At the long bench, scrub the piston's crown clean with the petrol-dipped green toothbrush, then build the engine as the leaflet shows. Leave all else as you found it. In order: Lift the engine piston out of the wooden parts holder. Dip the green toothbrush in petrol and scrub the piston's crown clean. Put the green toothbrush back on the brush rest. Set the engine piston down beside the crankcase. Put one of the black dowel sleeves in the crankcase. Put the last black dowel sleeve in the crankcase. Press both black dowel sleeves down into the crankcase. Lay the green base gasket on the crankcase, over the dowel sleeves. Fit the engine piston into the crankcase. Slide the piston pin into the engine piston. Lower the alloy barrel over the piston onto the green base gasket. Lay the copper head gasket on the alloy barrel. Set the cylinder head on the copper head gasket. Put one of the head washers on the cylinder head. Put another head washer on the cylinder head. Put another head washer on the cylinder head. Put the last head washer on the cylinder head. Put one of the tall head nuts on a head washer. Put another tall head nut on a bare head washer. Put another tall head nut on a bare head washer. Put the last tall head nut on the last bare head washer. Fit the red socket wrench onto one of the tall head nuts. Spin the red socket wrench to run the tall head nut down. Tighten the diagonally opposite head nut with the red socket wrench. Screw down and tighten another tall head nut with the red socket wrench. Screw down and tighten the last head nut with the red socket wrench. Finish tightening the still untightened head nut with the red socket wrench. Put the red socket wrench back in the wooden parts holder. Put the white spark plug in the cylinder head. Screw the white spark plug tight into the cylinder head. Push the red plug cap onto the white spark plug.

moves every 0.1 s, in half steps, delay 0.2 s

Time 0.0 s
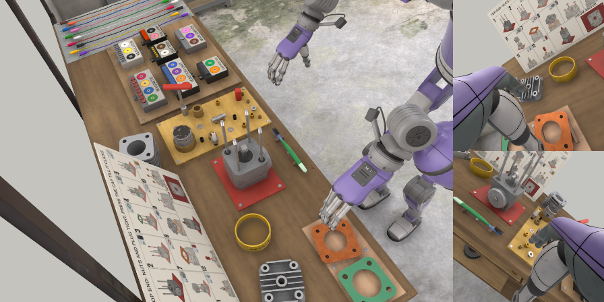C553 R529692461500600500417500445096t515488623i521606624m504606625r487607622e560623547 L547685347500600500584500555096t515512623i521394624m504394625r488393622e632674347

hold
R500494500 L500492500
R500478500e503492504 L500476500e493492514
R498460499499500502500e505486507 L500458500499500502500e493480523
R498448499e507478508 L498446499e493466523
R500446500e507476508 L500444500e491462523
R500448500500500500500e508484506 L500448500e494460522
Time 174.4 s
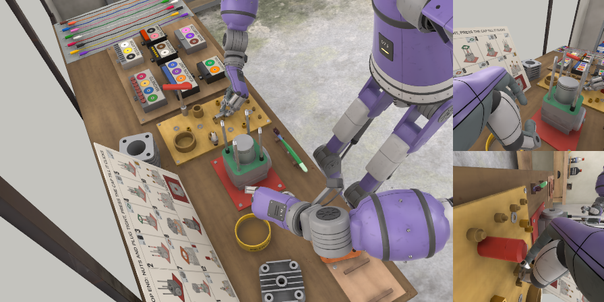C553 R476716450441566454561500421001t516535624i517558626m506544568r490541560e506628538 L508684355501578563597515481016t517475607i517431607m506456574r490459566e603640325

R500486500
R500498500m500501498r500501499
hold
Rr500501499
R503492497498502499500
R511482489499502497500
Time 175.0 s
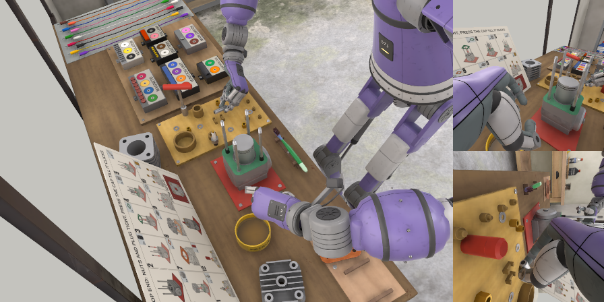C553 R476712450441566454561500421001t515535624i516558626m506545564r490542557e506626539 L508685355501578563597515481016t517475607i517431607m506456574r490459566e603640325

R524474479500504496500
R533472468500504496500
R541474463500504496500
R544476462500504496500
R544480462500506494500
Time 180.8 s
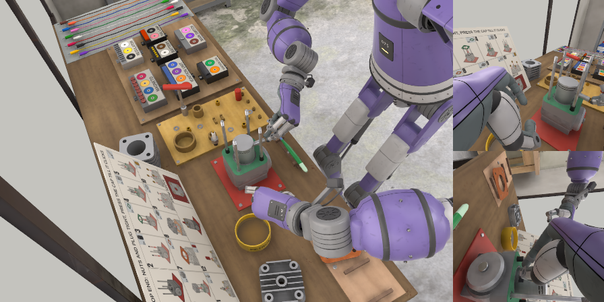C553 R508693403430564467529483406000t515538625i517552625m507543574r490540566e522674514 L508684355501578563597515481016t517475607i517431607m506456574r490459566e603640325

R484498491t500505498i500495498m500500498r500500499
R480498490m500500497r500500497
R480498490i501495499m500500497
R480500490m500500497r500500497
R480500492500502500500m500500497r500501498
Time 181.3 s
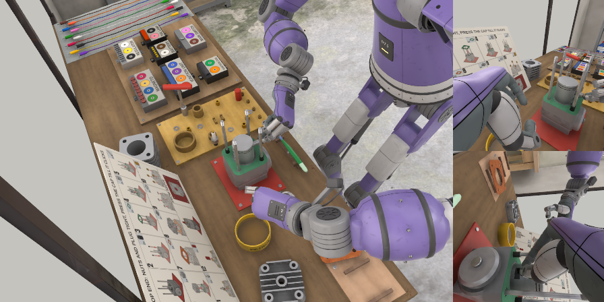C553 R504693401430563467529483406000t515540624i517552625m507543572r490540564e519673512 L508685355501578563597515481016t517475607i517431607m506456574r490459566e603640325

R482500492
R485500494r500501499
Rt500504499
hold
hold
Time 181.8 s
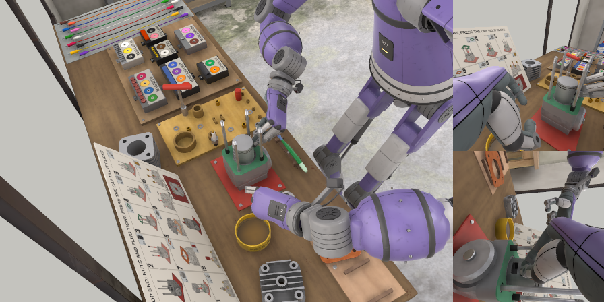C553 R499693399430563467528483406000t515540624i517551626m507543569r490541561e517672510 L508684355501578563597515481016t517475607i517431607m506456574r490459566e603640325

Ri500496499
R507500503500500496500
R518500508502502490500
R523498518505502483500
R520494530505504476500i501497499
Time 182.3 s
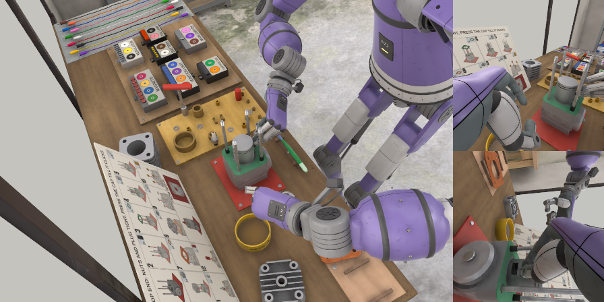C553 R501693399432566468527482405000t515539625i517550625m507543569r490541561e518673511 L508685355501578563597515481016t517475607i517431607m506456574r490459566e603640325

R501488544506506470500e475464533
R478486554507506468500
R462484560507506466500t500503499i500500499m500500501r500500501
R457484562508506464500m500500502r500499502
R455478562506506470500i500501500m500500503r500499503
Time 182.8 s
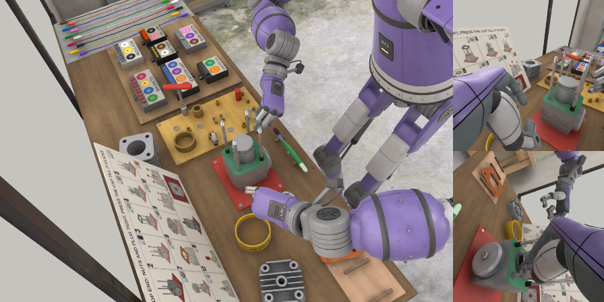C553 R500690412451583475518482403000t515539625i517550625m507543569r490541561e511662520 L508685355501578563597515481016t517475607i517431607m506456574r490459566e603640325

R451472560505504478500m500500503
R458472550503502488500r500500502
R468476535
R482484518
R492494508
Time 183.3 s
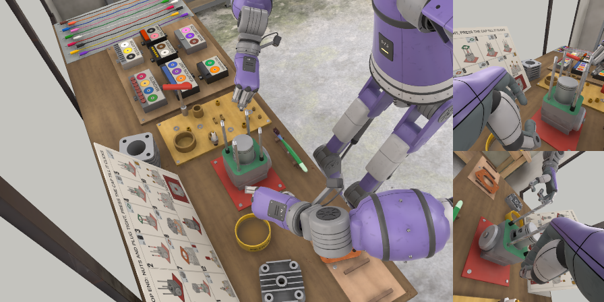C553 R490684426465591480512483402000t514538625i518549625m507543572r490540564e508644533 L508684355501578563597515481016t517475607i517431607m506456574r490459566e603640325

Rm500500501
Ri500502500
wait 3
Rt500502499i500503501
Rt500493501i499512503m499500507
Rt499474503i500532504m498506528
Rt500461502i503548500m499531547r500500501
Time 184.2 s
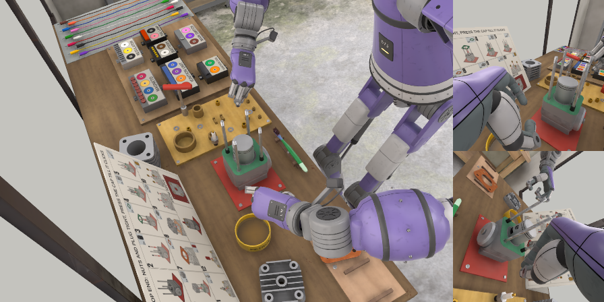C553 R489683427465591480512483402000t515538625i518551626m507543573r490540565e508642534 L508684355501578563597515481016t517475607i517431607m506456574r490459566e603640325

Rt501460498i505544496m498554542
Rt501471495i506526495m501554523r500500501
Ri504511497m503528505
Ri502503499m502515499
hold
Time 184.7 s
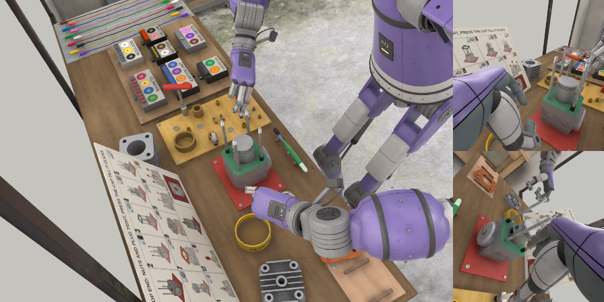C553 R489683427465591480512483402095t515491624i522605624m505597626r490540566e508642534 L508684355501578563597515481016t517475607i517431607m506456574r490459566e603640325

hold
Rt500501500i500499500
hold
hold
hold
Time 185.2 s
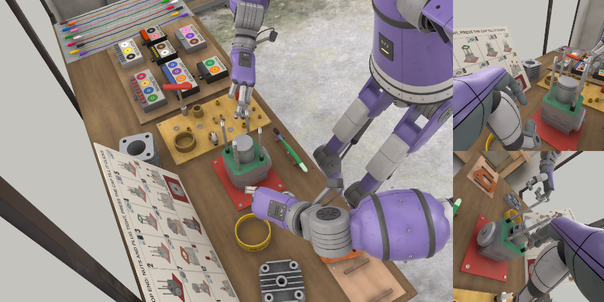C553 R489683427465591480512483402096t515488623i523605624m506606625r490540566e508642534 L508685355501578563597515481016t517475607i517431607m506456574r490459566e603640325

hold
R487504501496508498500t500510501i500491501m500494500
R472508499492516499500t500516501i500485501m500489500
R456510497489524500500t500516501i500485501m500487500
R443510496487532499500t500514500i500487500m500487500
R438512494486534498500t500514500i500487500m500488500
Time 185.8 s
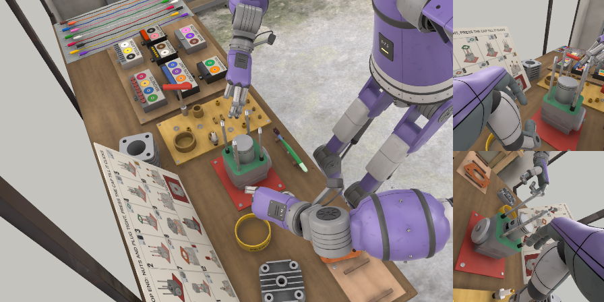C553 R483685427463591479501478402076t515502624i523592625m506596625r490540566e509645534 L508684355501578563597515481016t517475607i517431607m506456574r490459566e603640325

R437512491484536498500t500506500i500489500m500488500
R437510489483536499500t500505500i500495500m500489500
R436510487485536500500t500503500i500497500m500495500
R437508485485536500500t500500501i500499500m500501500
R438508483486536498500t500504500i500496500m500499500r500500499
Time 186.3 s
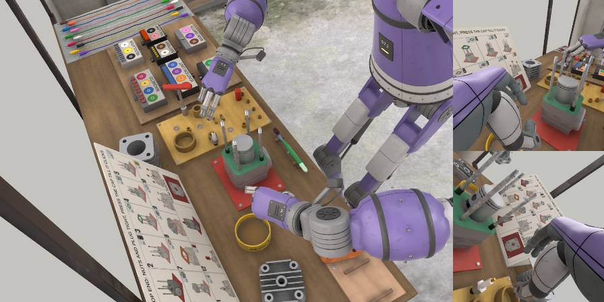C553 R466687424458588479470465411049t515515624i523578625m506579625r490540566e512656528 L508684355501578563597515481016t517475607i517431607m506456574r490459566e603640325

R440508484486536498500t500501500i501500500r500500501
R439508481485536500500t500503500i500499500m500498500r500499500e510548444
R439508479485536500500t500499500i500501500m500499500r500500501
R439508479485536500500i500501500
R437508478485536500500t500499500
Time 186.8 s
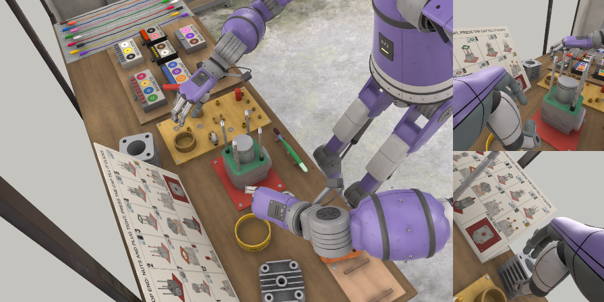C553 R449690419453586481443454432045t515517624i524576625m506578625r490540566e515669514 L508684355501578563597515481016t517475607i517431607m506456574r490459566e603640325

R437508478485536500500
R440510477486536498500
R440512477486536498500
R442512478485534500500
R445514477485534500500
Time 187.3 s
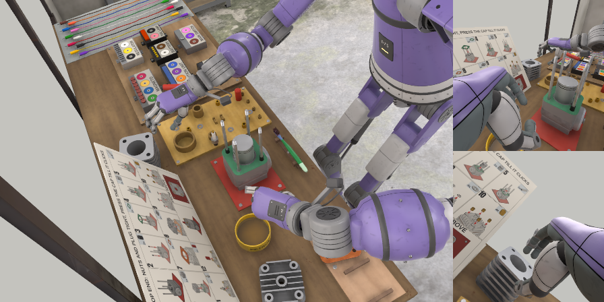C553 R433693414450585486424448461046t515516624i524577625m506578625r490540566e518678492 L508685355501578563597515481016t517475607i517431607m506456574r490459566e603640325

R457516482489528500500e498498432
R475514487493518501500
R488508493
R496502498500504500500
R500498500500502500500
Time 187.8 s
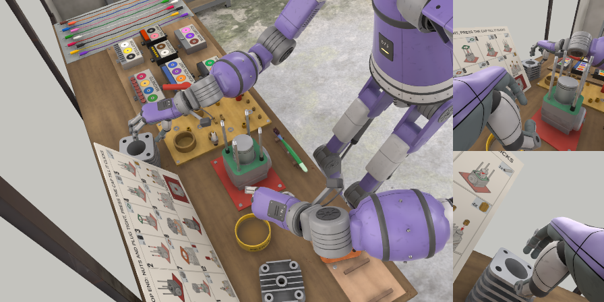C553 R423697410447584489418446483046t515516624i524577625m506578625r490540566e518678477 L508685355501578563597515481016t517475607i517431607m506456574r490459566e603640325

R500498500
R500502500
R500512500
R502524501
R502532501e500500506
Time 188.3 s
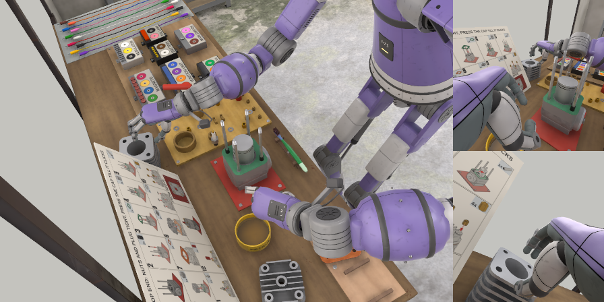C553 R423697410447584489418446484046t515516624i524577625m506578625r490540566e518678477 L508684355501578563597515481016t517475607i517431607m506456574r490459566e603640325

R502538501e493496512
R500538500
R500538500
R500530500
R500522500
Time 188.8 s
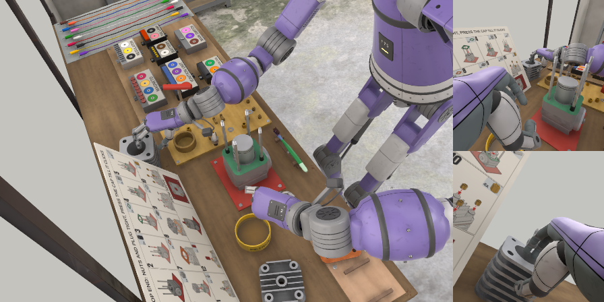C553 R423707411447584489418446484046t515516624i524577625m506578625r490540566e518678477 L508685355501578563597515481016t517475607i517431607m506456574r490459566e603640325

R500512500
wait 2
Rt500503500i500497500m500498500
Rt500505500i500495500m500495500
Rt500505500i500495500
Rt500505500i500495500m500495500
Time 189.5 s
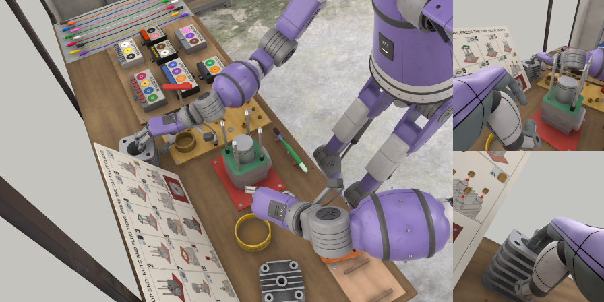C553 R423710410447584489418446484044t515517624i524576625m506577625r490540566e519679477 L508684355501578563597515481016t517475607i517431607m506456574r490459566e603640325

Rt500504500i500495500m500495500
Rt500504500i500495500m500495500
Rt500504500i500495500m500495500
Rt500505500i500501500m500495500
Rt500505500i500501500m500501500
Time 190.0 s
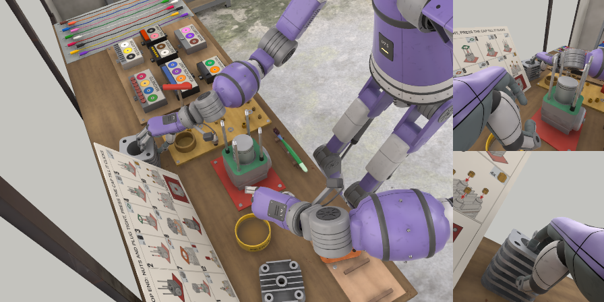C553 R423710410447584489418446484030t515524625i524569626m506569625r490540566e519679477 L508685355501578563597515481016t517475607i517431607m506456574r490459566e603640325

Rt500505500
Rt501513496i499491498m500492497r500500498
Rt503526491i498483496m499483494r500500497
Rt503531487i497480494m499481492r500500497
Rt503525491i498485496m499486495r500500497
Ri499487496r500500497
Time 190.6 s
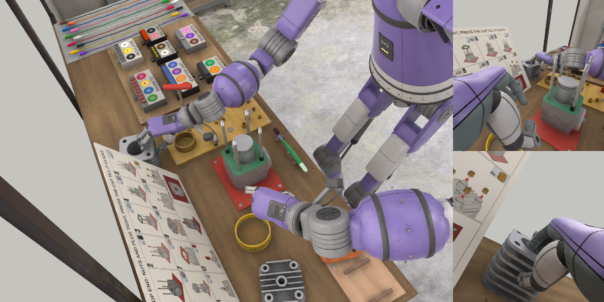C553 R423710410447584489417446484022t515529624i523567625m506566625r490540564e519679477 L507685355501578563597515481016t517475607i517431607m506456574r490459566e603640325

Rr500500497
Rr500500497
hold
Rm500486494r500501497
hold
R502496501
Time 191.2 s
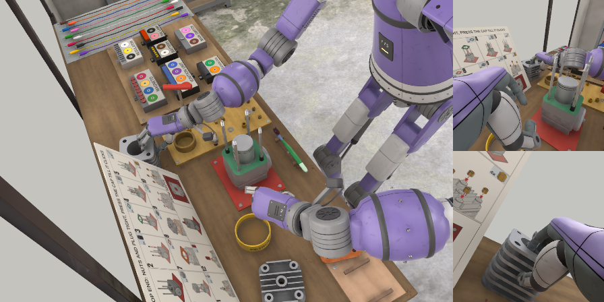C553 R423710411447584489417446484022t515529624i523567625m507566625r490541558e519679477 L508685355501578563597515481016t517475607i517431607m506456574r490459566e603640325

R502486501t503529488i498485495m498485493r500501498
R500472500t503532486i498483495m498483492
R499460497t504537483i498483494m498482491r499501499
R500452500498498504500t505537483
R506450502498492504500r500501500
R506446507499486502500m500483492
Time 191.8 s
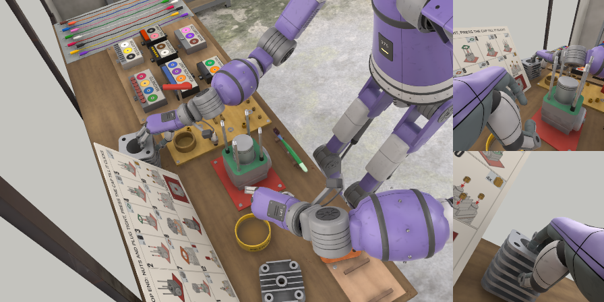C553 R423705410448585489417447483022t514528624i523565625m506565625r490542556e518678478 L507684355501578563597515481016t517475607i517431607m506456574r490459566e603640325

R512440514499476502500e477484562
R518434520498466504500e469476585
R524430521498462504500e468466593
R527432520499460502500t506535484i498484495m499482491
R529430519499460502500
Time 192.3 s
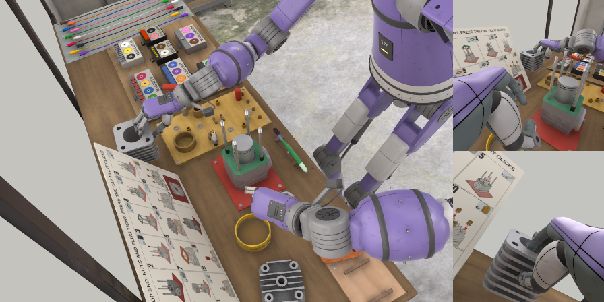C553 R426691413451584478422446467020t514530623i523564624m507566625r490543556e512673495 L507685355501578563597515481016t517475607i517431607m506456574r490459566e603640325

R532434517497460501500
R534434516497460501500
R535436515497462503500
R537434511497462503500
R540438508497462501500
